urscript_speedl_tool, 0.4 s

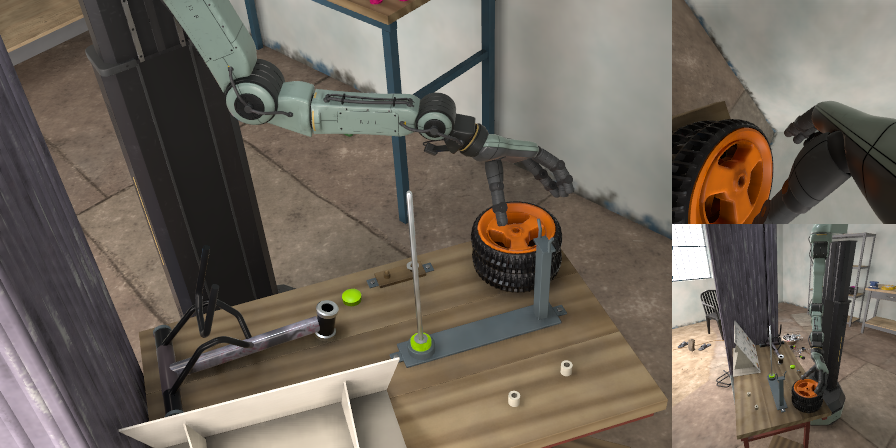R 248 1109 1278, 31 79 -53, 86 0 50, 115, tips 20 -13 147, 27 125 149, 5 126 150, -16 126 145. Base. Camera 1959, -8 66 75, 99 12 0

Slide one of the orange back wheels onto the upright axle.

speedl(in_tool([0.057, 0.001, 0.075, -0.01, 0.00, -0.02]), a=5)
rq_move(0)
set_thumb([0.000, 0.000, 0.000])
set_index([0.000, 0.000, 0.000])
set_middle([0.000, 0.000, 0.000])
set_ring([0.000, 0.000, 0.000])
set_base([0.000, 0.000, 0.000])
